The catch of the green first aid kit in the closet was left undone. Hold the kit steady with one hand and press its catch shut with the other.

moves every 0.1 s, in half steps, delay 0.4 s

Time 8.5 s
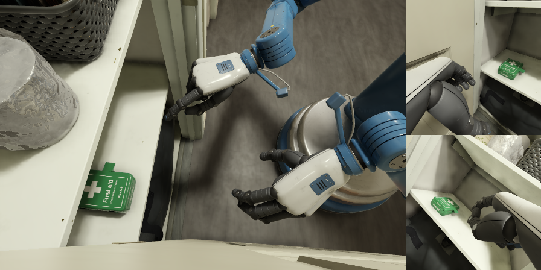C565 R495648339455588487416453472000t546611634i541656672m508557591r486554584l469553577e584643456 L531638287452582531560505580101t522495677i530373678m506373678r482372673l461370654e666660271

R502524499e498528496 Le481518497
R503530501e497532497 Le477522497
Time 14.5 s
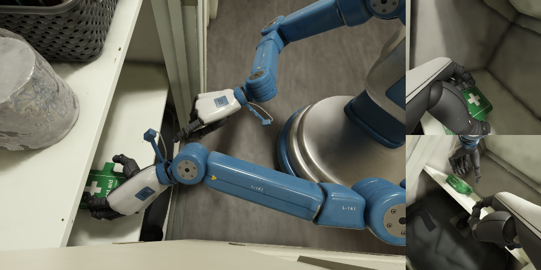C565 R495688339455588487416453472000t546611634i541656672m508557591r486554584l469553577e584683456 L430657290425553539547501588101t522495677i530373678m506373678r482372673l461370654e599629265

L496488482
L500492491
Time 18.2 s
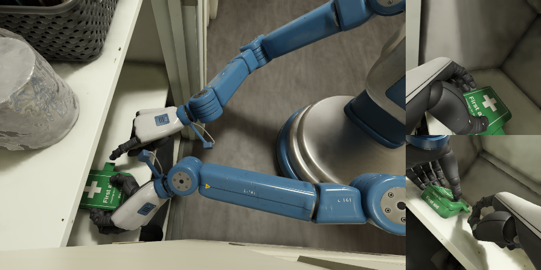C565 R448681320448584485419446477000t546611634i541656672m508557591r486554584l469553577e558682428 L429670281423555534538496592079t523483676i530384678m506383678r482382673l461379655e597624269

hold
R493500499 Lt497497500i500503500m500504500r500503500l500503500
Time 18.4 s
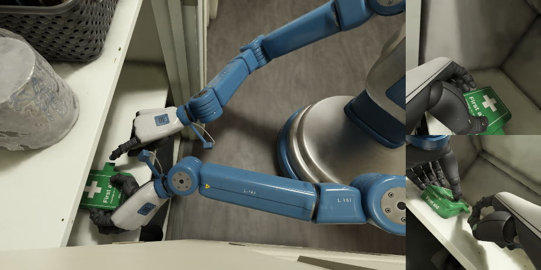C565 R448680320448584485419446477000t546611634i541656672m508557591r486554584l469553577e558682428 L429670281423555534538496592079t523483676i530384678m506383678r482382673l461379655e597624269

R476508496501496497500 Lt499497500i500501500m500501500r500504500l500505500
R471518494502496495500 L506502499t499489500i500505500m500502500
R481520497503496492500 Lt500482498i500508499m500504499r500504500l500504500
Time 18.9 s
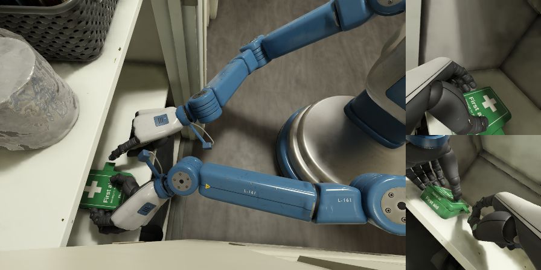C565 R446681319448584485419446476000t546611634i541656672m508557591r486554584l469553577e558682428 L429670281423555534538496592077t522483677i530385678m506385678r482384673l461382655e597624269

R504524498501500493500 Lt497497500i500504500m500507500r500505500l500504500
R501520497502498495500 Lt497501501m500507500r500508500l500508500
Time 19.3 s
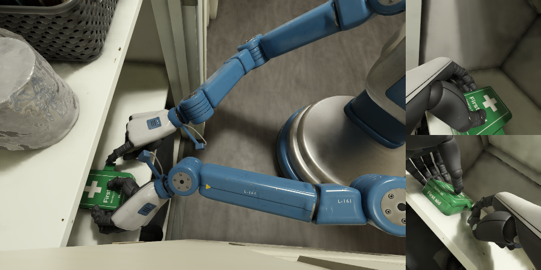C565 R443686319453587485417451474000t546611634i541656672m508557591r486554584l469553577e555680427 L429670281423555534538496592055t525466675i530394677m506386678r483389673l461386655e597624268

R500506489501496497500 Lt497502500r500501500l500503500
R500504485501492497500 L502498505r500501500
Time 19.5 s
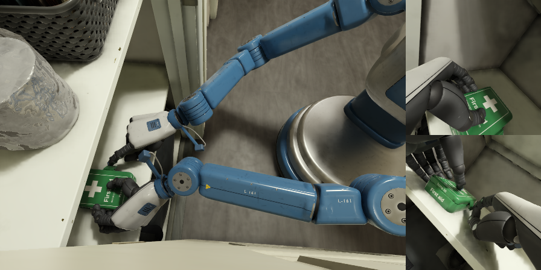C565 R443689319455588486416453473000t546611634i541656672m508557591r486554584l469553577e555680426 L429670280423555534538496592052t525466675i530396677m506389678r483392673l461389655e597624268

R498498481502490499500 L502498510500504500500t497503500
R500500480502490499500i504500500 L501498517i500499501
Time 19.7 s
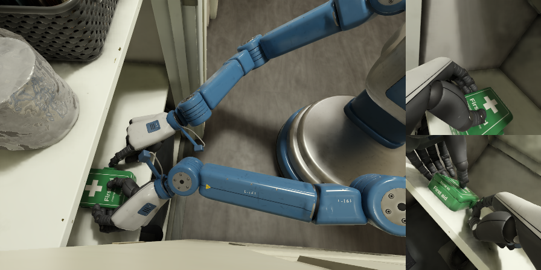C565 R443690318457589486416454472000t546611634i540656672m508557591r486554584l469553577e555680426 L429670280423555534538496592052t525468676i529397677m506391678r482396673l461394655e597624268

R501500478502488499500 L502498519503506501500r500501500
R501500478500488500500i506501499 L501498522
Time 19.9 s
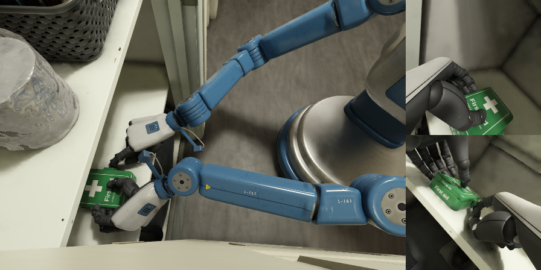C565 R443691317457589485416455471000t546611634i538656672m508557591r486554584l469553577e554680426 L429670280423555534538496593052t525468676i529397677m506392678r482396673l461396655e597624268

R501500478502488499500i511501499 L500498524503506501500t497503500r500502499
R504500479502488499500i514502499 L501498526503506501500m500507499r500502499
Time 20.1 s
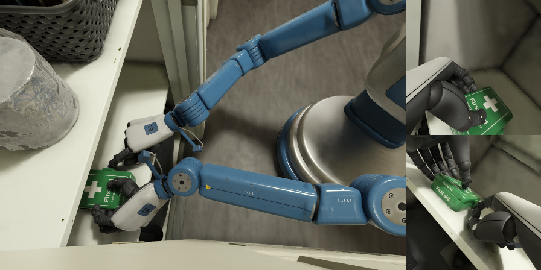C565 R442691316458589485416455469000t546611634i535655673m508557591r486554584l469553577e554679426 L429670280424555534538496592054t525468676i529397677m506390678r482395673l461396655e597624268

R504500480504486498500i516502499 L501500526r500501499
Ri517503499 Lr500501500
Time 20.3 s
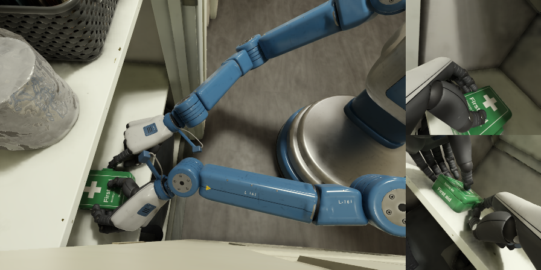C565 R442691315458589484417455468000t546611634i532655673m508557591r486554584l469553577e553679425 L429670280424555535539496592056t524469676i529396678m505388679r482393673l461396655e597624268

Ri518503499 Lr501501500
R510500482i519503498 Lr501501500
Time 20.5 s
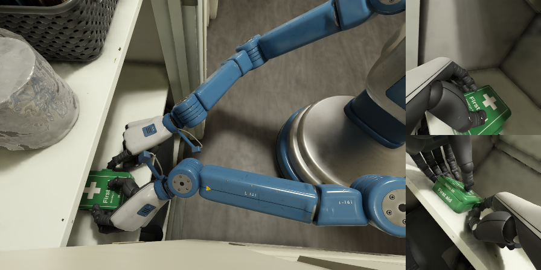C565 R441691314458589483417454468000t546611634i531654673m508557591r486554584l469553577e553679425 L429670280424555535540496592058t524470676i529396678m505385679r482391673l461396655e597624268

Ri519503498 Lr500501499
R512498488504490500500i520503498 L500500524t497504501i500497500m501510499r500499500l500498500
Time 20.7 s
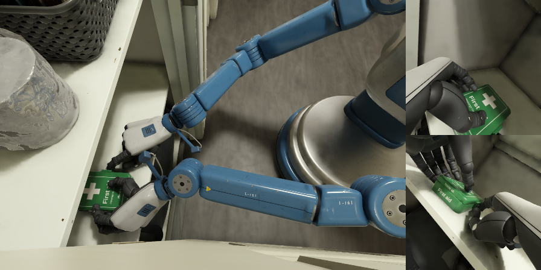C565 R441691314458589482417454467000t546611634i532654673m508557591r486554584l469553577e553678425 L429670281424555535540496592060t524470676i529396678m505383679r482389673l461396655e597624268

R513498501504496500500i520503498e494490511 L500500520504502500500t497514502i500488501m501501500r500493500l500492501
R516498510504500500500 L500500515503500501500t498523501i500478500m501491499r501490500l499478500
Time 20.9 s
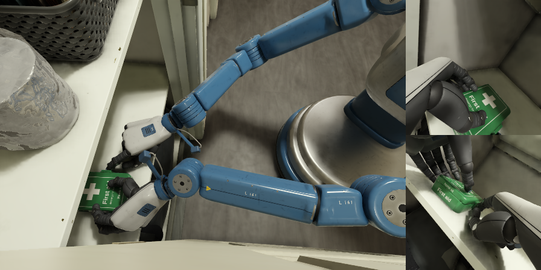C565 R441691314458589482417455468000t546611634i533654673m508557591r486554584l469553577e552678425 L429670280424555535540496592060t524470676i529396678m505382679r482387673l461396655e597624268

R515496518504504500500i515502498 L502500510t497524499i500478499m501490499r501490500l500479499
R514494522503506501500i511501498 L503498503501500502500t497519498m500492499r500489500l502487498
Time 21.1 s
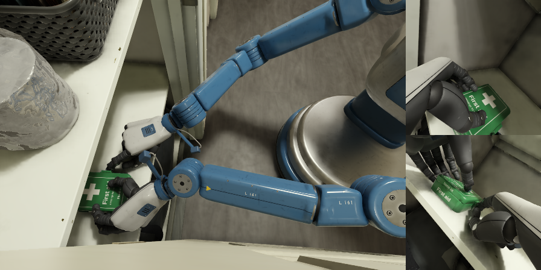C565 R441691314458589482417455468000t546611634i535655673m508557591r486554584l469553577e552678424 L429670280424555535540496592061t524470676i529396678m505382679r482386673l461396655e597624268

R511488524503508503500 L503494497499498503500t497513499m500495500r500490500l501492497
R516478521502508505500i490499501 L500482500498500505500t499503500m500499500r500495500
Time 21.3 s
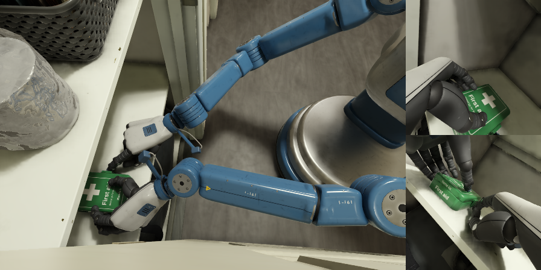C565 R442692315458589484416455471000t546611634i544656672m508557591r486554584l469553577e553679424 L429670281424555535539496592075t524478677i530387679m505377679r482381673l460389656e597624268

R528468514500508509500i485499502 L497470503498500510500t500498500
R546462510498508510500 L494458505498502514500r500501500
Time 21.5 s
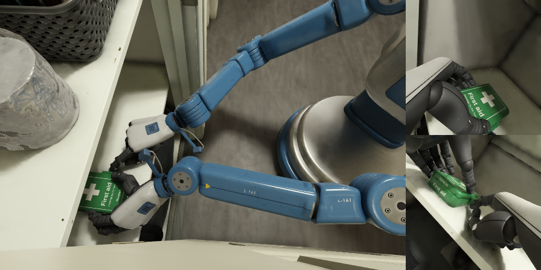C565 R443692317458589485415455473000t546611634i554657671m508557591r486554584l469553577e554680425 L429670282424555535539496592102t522494677i530371678m506371678r483374673l460372655e597624269

R563462509500508509500i495499501 L489448509497502517500t501498500
R577464509500510509500i498500500e532522507 L486438513496502521500
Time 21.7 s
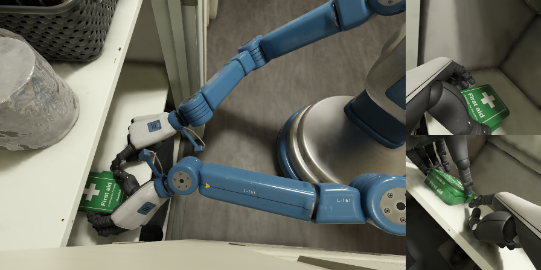C565 R444691320456589487414454476000t546611634i556657670m508557591r486554584l469553577e556680426 L428669281423554534538497592113t520502676i530369678m506367678r482367673l461370654e597624269

R585472508500510509500 L488432517497504523500
R582480507501510506500 L490432516497504523500e494488511
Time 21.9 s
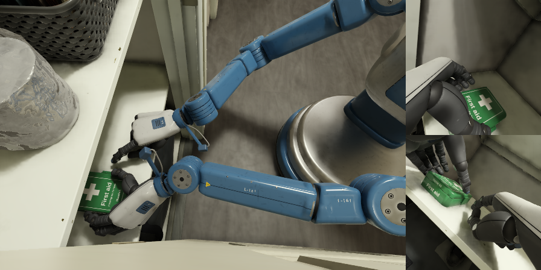C565 R447687321453587488415451479000t546611634i544656672m508557591r486554584l469553577e557682427 L428666282421552534539499592110t521500676i530369678m506368678r482367673l461369653e597624269

R573486506501510502500 L491436513496504521500
R555492506502508499500 L495448513497504519500
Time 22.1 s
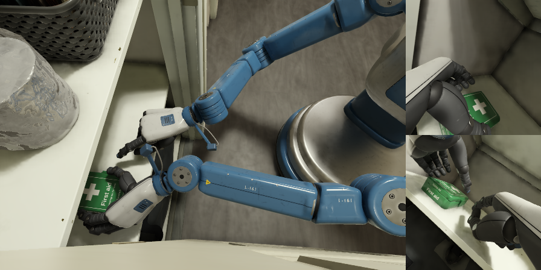C565 R454683322449585488417448481000t546611634i542656672m508557591r486554584l469553577e561684428 L426661283419547534540503592109t521499676i530369678m506368678r482368673l461369653e597623268

R537496505502506499500 L500466509499502513500
R521496502 L502480504500500509500
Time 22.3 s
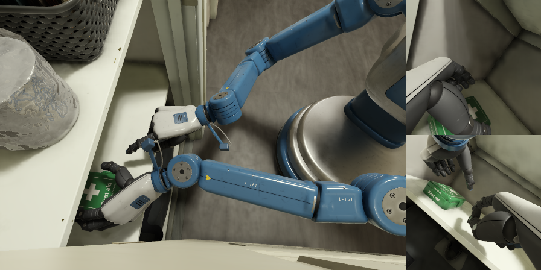C565 R462681323446584489418445485000t546611634i541656672m508557591r486554584l469553577e565686429 L424653284416541535541507591109t521499676i530369678m506368678r482368673l461369653e597623268

hold
hold
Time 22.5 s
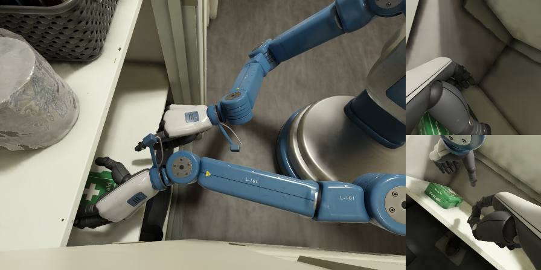C565 R469679324445583491418444488000t546611634i541656672m508557591r486554584l469553577e569689429 L423647286414536535542512590109t521499676i530369678m506368678r482368673l461369653e596621268

hold
R503496501
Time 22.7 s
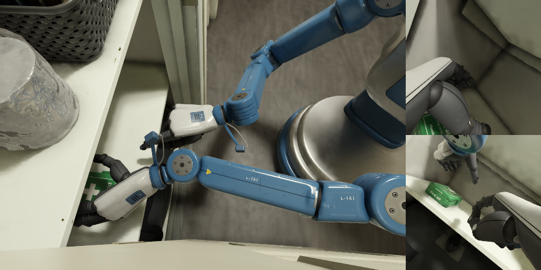C565 R472679325445583492418444489000t546611634i541656672m508557591r486554584l469553577e571690429 L422644287412532536542514590109t521499676i530369678m506368678r482368673l461369653e596621268

hold
hold
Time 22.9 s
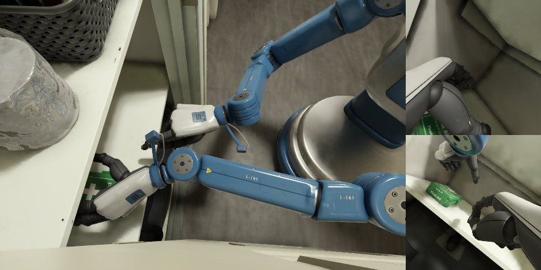C565 R473679325445583492418445489000t546611634i541656672m508557591r486554584l469553577e571691428 L422643287412532536541514590109t521499676i530369678m506368678r482368673l461369653e596621269

L503496501
hold
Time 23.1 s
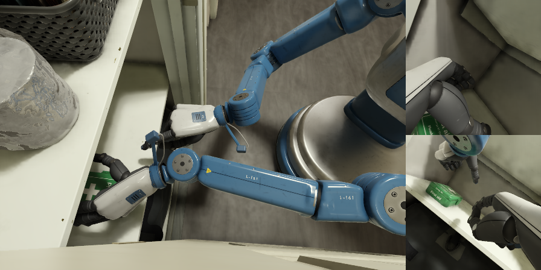C565 R473679325445583493417445489000t546611634i541656672m508557591r486554584l469553577e571690428 L422644287412531536541514590109t521499676i530369678m506368678r482368673l461369653e596621269

hold
hold
hold
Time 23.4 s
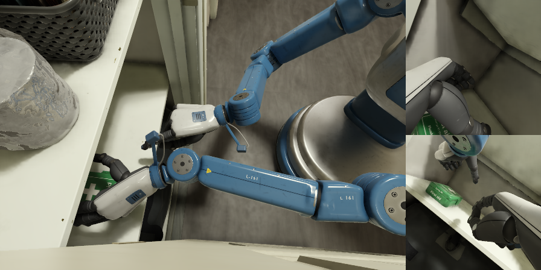C565 R473679325445583493417445489000t546611634i541656672m508557591r486554584l469553577e571690428 L422644287412531536541514590109t521499676i530369678m506368678r482368673l461369653e596621269

hold
hold
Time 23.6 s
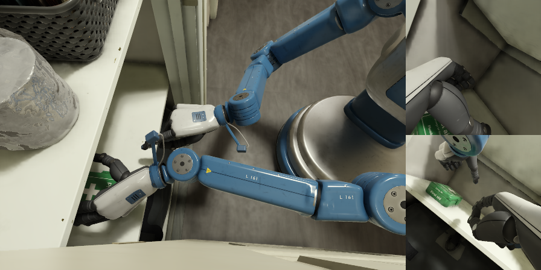C565 R473679325445583493417445489000t546611634i541656672m508557591r486554584l469553577e571690428 L422644287412531536541514590109t521499676i530369678m506368678r482368673l461369653e596621269

hold
hold
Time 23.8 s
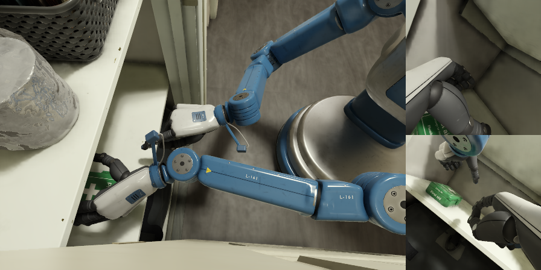C565 R473679325445583493417445489000t546611634i541656672m508557591r486554584l469553577e571690428 L422644287412531536541514590109t521499676i530369678m506368678r482368673l461369653e596621269

hold
hold
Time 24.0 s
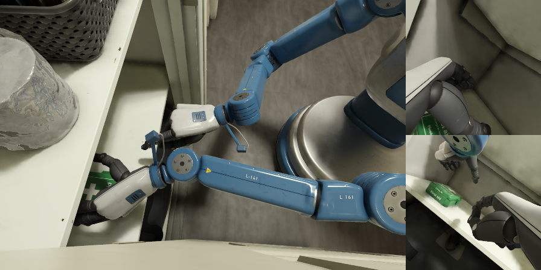C565 R473679325445583493417445489000t546611634i541656672m508557591r486554584l469553577e571690428 L422644287412531536541514590109t521499676i530369678m506368678r482368673l461369653e596621269

hold
hold
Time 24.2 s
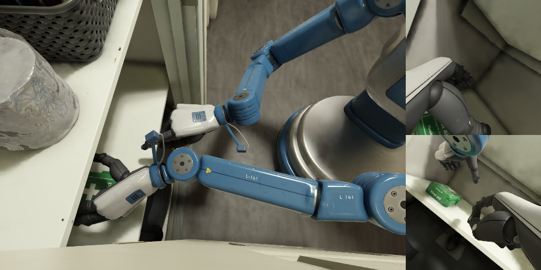C565 R473679325445583493417445489000t546611634i541656672m508557591r486554584l469553577e571690428 L422644287412531536541514590109t521499676i530369678m506368678r482368673l461369653e596621269

hold
hold
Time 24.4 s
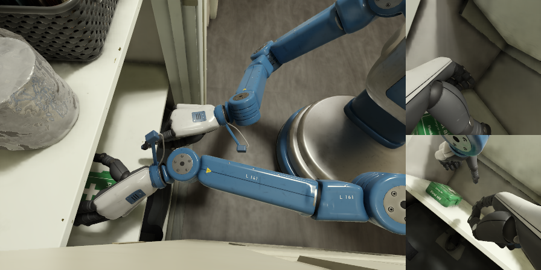C565 R473679325445583493417445489000t546611634i541656672m508557591r486554584l469553577e571690428 L422644287412531536541514590109t521499676i530369678m506368678r482368673l461369653e596621269

done
